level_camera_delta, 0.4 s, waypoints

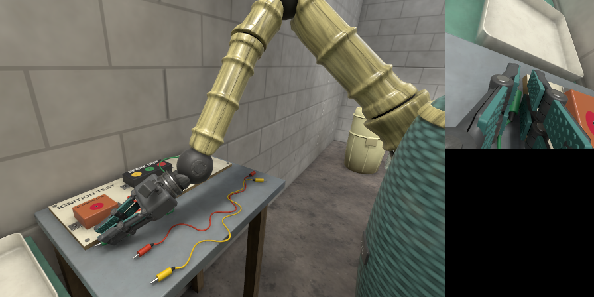R -237 347 385, -76 50 -41, -61 -33 72, 12. Camera 1221, 1 36 93, 100 -2 0

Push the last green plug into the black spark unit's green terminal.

R499501501500500500497
